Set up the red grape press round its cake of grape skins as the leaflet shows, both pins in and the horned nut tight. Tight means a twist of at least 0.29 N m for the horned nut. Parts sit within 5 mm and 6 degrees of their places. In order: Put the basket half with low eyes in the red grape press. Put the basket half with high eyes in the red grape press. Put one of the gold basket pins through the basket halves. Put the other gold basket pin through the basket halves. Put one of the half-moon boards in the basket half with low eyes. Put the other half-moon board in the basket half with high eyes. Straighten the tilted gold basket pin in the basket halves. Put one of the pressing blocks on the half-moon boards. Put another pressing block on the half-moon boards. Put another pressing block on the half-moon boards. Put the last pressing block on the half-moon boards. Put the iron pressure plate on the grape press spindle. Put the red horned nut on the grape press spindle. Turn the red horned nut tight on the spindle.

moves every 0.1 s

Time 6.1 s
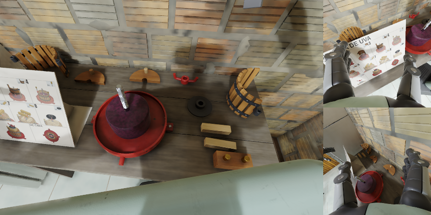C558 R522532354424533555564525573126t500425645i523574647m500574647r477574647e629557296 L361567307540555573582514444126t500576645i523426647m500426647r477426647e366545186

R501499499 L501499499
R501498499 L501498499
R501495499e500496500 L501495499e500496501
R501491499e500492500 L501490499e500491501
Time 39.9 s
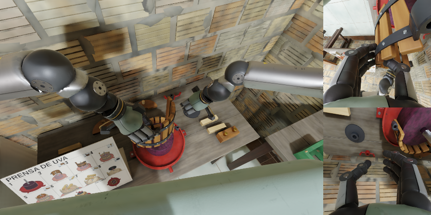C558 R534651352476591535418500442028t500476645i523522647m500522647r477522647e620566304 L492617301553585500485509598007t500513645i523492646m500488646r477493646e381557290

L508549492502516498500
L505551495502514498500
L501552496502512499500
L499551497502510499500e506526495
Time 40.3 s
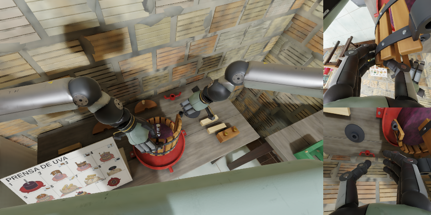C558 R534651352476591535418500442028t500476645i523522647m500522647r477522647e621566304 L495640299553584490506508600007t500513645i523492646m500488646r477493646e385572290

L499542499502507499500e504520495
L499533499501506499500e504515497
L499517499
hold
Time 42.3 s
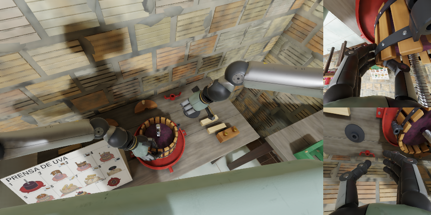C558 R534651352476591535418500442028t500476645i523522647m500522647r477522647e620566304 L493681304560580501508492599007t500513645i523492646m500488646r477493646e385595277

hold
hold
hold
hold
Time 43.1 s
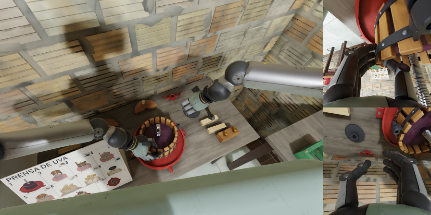C558 R534651352476591535418500442028t500476645i523522647m500522647r477522647e620566304 L493681304560580501508492599007t500513645i523492646m500488646r477493646e385595276

L499500499t500472483i500515493r500506497
L499502500
L499503499500500500500
L500502499
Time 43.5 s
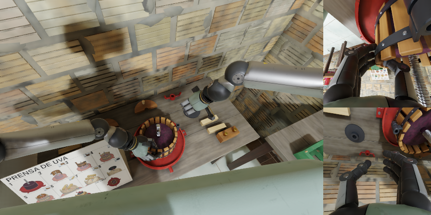C558 R534651352476591535418500442028t500476645i523522647m500522647r477522647e620566304 L492683304559581501508493599007t500513645i523492646m500488646r477492646e385595277

L500501499
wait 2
Rt500498501i500504501m500502501r500504501
Rt500485504i500519503m500515504r500518503
Rt500470505i500546502m500533504r500546502
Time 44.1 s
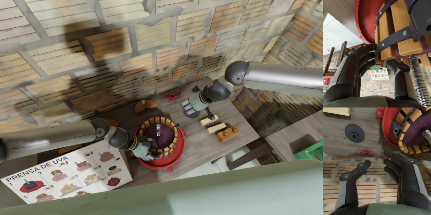C558 R534651352476591535418500442035t500473646i523527648m500526648r477527648e620566304 L492683304559581501508493599007t500513645i523492646m500488646r477492646e386595277

Rt500456500i500568487m500541500r500567487
Rt500460496m500538496r500554484
Ri500530486r500530486
Ri500513491m500511497r500514491
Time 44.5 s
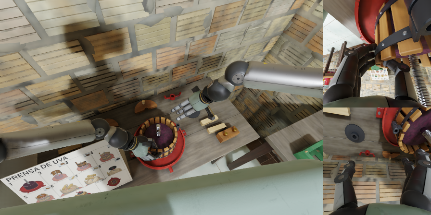C558 R534651352476591535418500442122t500431647i523592637m500571648r477591637e620566304 L492683304559581501508493599007t500513645i523492646m500488646r477492646e386595277

Rt500493498i500510492r500510493
Ri500508494r500508494
Rr500505496 L499498499
Ri500502498
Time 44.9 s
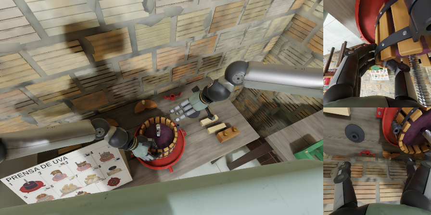C558 R534651352476591535418500442126t500424645i523602629m500574647r477602630e620566304 L492683304559581501508493599007t500513645i523492646m500488646r477492646e386595277

hold
hold
hold
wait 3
R512503497496509502500t500503500m500498500 L499499499500500500500t500480490i500511496m500507498r500504499
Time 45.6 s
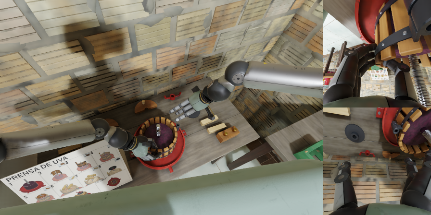C558 R534651352476591535418500442126t500424645i523602629m500574647r477602630e620566304 L492683304559581501508493599007t500513645i523492646m500488646r477492646e386595277

R526508495491519505500t500506500m500495500 Lt500494498i500503499m500502500r500501500
R536511493488526506500t500509500m500492500 Lt500501500i500499500m500499500r500499500
R540513493487529506500t500510500m500490500
R543514493486530506500t500510500m500490500 L500500499t500500499r500499499
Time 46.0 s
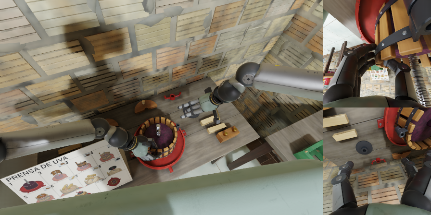C558 R549656350479594527404486476114t500433646i523602629m500565647r477602630e627566297 L492683305559581501508493599011t500515646i523490646m500487647r477491647e386595277

R544515493486530505500t500508499m500489499 L500498499t500500499i500499500m500499500
R544517493487530503500t500507499m500489499 L500487499t500503499i500497500m500497500r500497500
R545518493487531502500t500506500m500489500 L500474499500499500500t500507500i500491500m500492500r500491501
R545518492488531501500t500506500m500490500 L500462499499497501500t500509500i500488500m500492500r500489501
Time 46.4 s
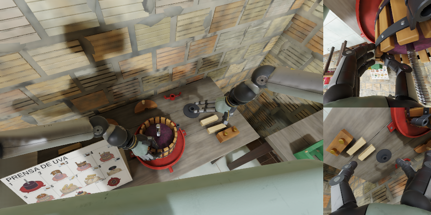C558 R569664347484597516405480526092t500442645i523602629m500552646r477602630e632565289 L492677305559581501508493599016t500518645i523486646m500484647r477488646e384593277

R545519492488531500500t500507500m500489500 L498454500498495502500t500506500i500491500m500495500
R544521493489531500500t500508500m500489500e502501496 L492453505496491503500t500503500i500496500r500495500
R544522493489531499500t500509500m500488500e500500500 L484458512493485505500
R544523493489531498500t500509500m500488500e499504500 L474469520492480507500
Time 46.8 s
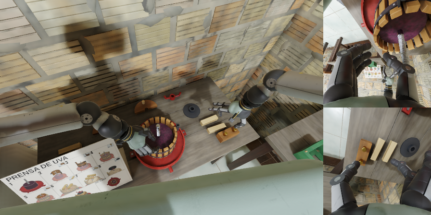C558 R589673344488599505429488569072t500449645i523602629m500539647r477602630e633565286 L489658307555584505493499600027t500523645i523478646m500479647r477479647e380584280

R541525493490530497500t500509500m500495500e496509504 L466480527492477508500
R530527494493523497500t500509500m500495500 L462488530492476508500
R518524496496514498500t500509500 L461493531493476507500
R508515497498507499500t500509500 L459495531494475507500
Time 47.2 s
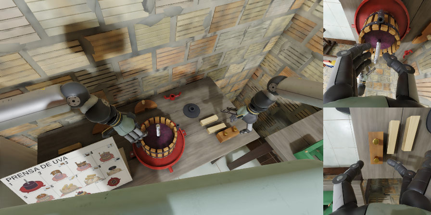C558 R602685341491600497457499591054t500459645i523602629m500531647r477602630e631569288 L473652320542590512458508590027t500523645i523478646m500479647r477479647e376576280

Rt500502500 L459496529496475506500
Rt500506499i500499501m500489498r500499501 L457496524497475506500e493486497
Rt500502499i500501500m500499500r500500499 L453496520497473506500
Rt500505499m500502500 L452496514499473506500
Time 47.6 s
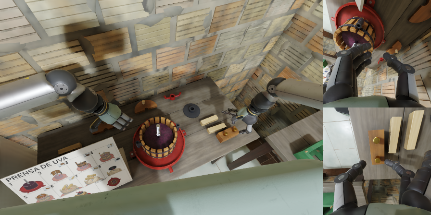C558 R603686341492600496459500591043t500465645i523602629m500525646r477602630e631570288 L454650332527594520425507566027t500523645i523478646m500479647r477479647e373570278

Rr500502498 L451497508500473505500
Rt500503500r500502498 L449496503501472504500
L449496499502472504500
Rr500504496 L449497495503473503500
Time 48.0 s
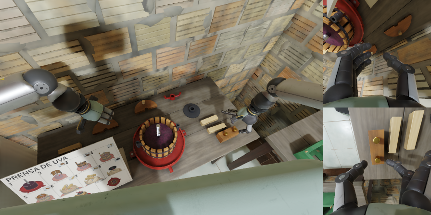C558 R603686341492600496459500591044t500468644i523603629m500530646r477599632e631570288 L431649334511595529404502529027t500523645i523478646m500479647r477479647e366567269

Rr500503497 L450497494504473502500
R500499499r500503498 L450498493505473502500
L452499493506474501500
Rr500504496 L461503494506478500500
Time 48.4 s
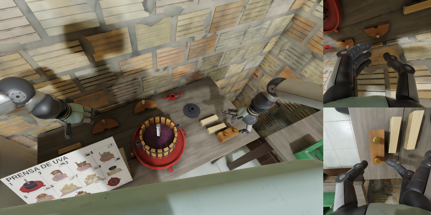C558 R604686341492600496459500591044t500468645i523603629m500530646r477600631e631570288 L409648332495593538401499489027t500523645i523478646m500479647r477479647e360565256

Rr500502498 L472507495505483500500
L486505497503491501500
L495502499e500498501
hold
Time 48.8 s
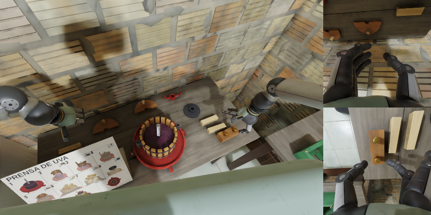C558 R604686341492600496459500591044t500468645i523603629m500530646r477602629e631570288 L401650331488591541404500473027t500523645i523478646m500479647r477479647e359565251

hold
hold
hold
hold
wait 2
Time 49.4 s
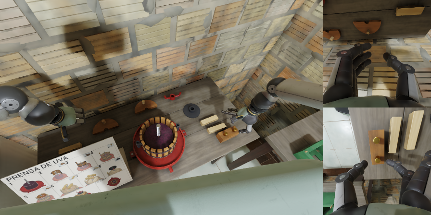C558 R604686341492600496459500591044t500468645i523603629m500530646r477602629e631570288 L401650331488591541404500474027t500523645i523478646m500479647r477479647e359564251

R505510501500501500500t500501500m500499500
R509521503t500504500m500496500
R508524503
R505521503t500504500m500496500
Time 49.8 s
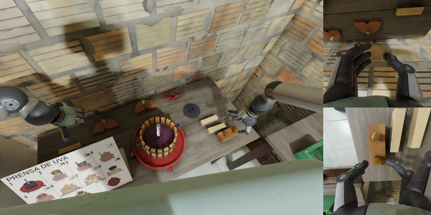C558 R606694343491600496460500592039t500470645i523603629m500527646r477602629e629574290 L401650331488591541404500474027t500523645i523478646m500479647r477479647e359564251

R503518501501501499500t500504500m500496500 L500499499
R501513499t500504500m500496500
R500506498500500500500t500504500m500496500
R500501499t500504500m500496500
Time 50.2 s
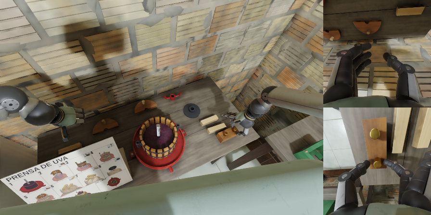C558 R607700343492600496461500592030t500475644i523603629m500523646r477602629e626577292 L402650331488591541404500474027t500523645i523478646m500479647r477479647e359564251

Rt500504500m500496500
Rt500504500m500496500
Rt500504500m500496500
Rt500504500m500496500
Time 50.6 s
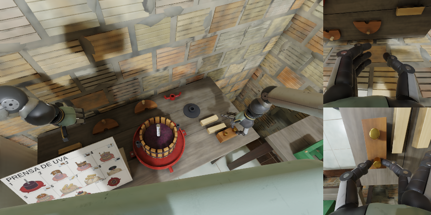C558 R607700343492600496461500592021t500479644i523603629m500518646r477602629e626577292 L402650331488591541404500474027t500523645i523478646m500479647r477479647e359564251

Rt500504500m500496500
Rt500504500m500496500
Rt500504500m500501500
Rt500503499i500499501m500495498
Rt500509496i500497503m500484493r500495504
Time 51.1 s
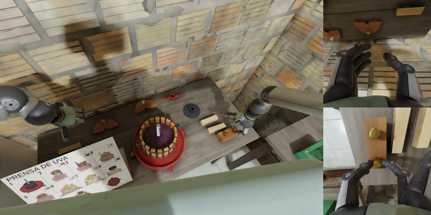C558 R607700343492600496461500592015t500483645i523603629m500516646r477602629e626577292 L402650331488591541404500474027t500523645i523478646m500479647r477479647e359564251

Rt500515493i500494506m500473487r500494505
Rt500516492i500493506m500473486r500494505
Rt500517493i500493505m500473487r500494505
R499499499i500494505r500494505
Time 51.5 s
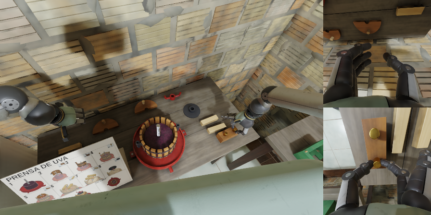C558 R607700343492600496461500592012t500484644i523595636m500514646r477595635e626577292 L402650331488591541404500474027t500523645i523478646m500479647r477479647e359564251

R499498499i500493505r500493505
Ri500493504r500493504
hold
Ri500495503r500494504
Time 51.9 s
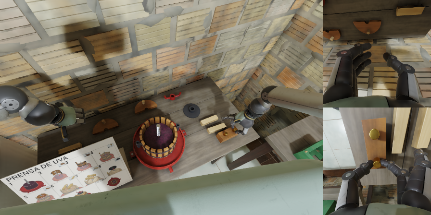C558 R607700343492600496461500592012t500484644i523587641m500514646r477587640e626577292 L402650331488591541404500474027t500523645i523478646m500479647r477479647e359564251

Ri500493504r500493504
R499494499
R499485499i500496502r500497501
R500473499i500498501r500498501
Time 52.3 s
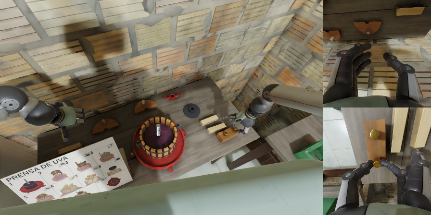C558 R607696343492600496461500592012t500484644i523581644m500514646r477581644e627576291 L401650331488591541404499474027t500523645i523478646m500479647r477479647e359564251

R500462499i500498501r500498501
R493456499
R481457498
R469461498
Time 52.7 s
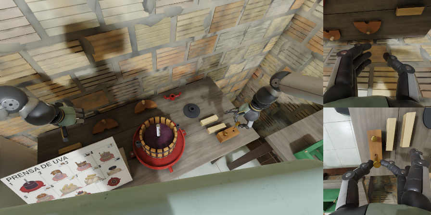C558 R602678343492600497461500592012t500484644i523580645m500514646r477579645e632568287 L401650331488591541404499474027t500523645i523478646m500479647r477479647e359564251

R458470497e497493508
R451476497e492497515
R450479497e489501518
R449481496e486502521
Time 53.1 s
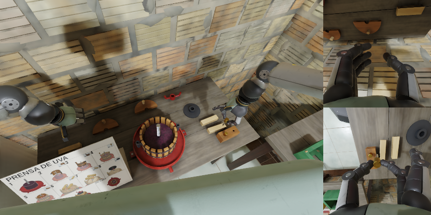C558 R581667342492600497460500592012t500484644i523579645m500514646r477579645e630566291 L402650331488591540404500474027t500523645i523478646m500479647r477479647e359564251

R449483496e483504523
R448483496
R448485496
R447487496e473498531
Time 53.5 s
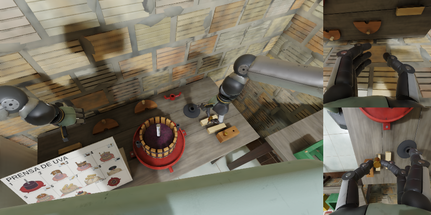C558 R558661341492600497461500592012t500484644i523579645m500514646r477579645e622568301 L402650331488591541404499474027t500523645i523478646m500479647r477479647e359564251

R448488496e469487535
R449490498500499500500e465485535
R448494499e460493533
R453498499e462502526
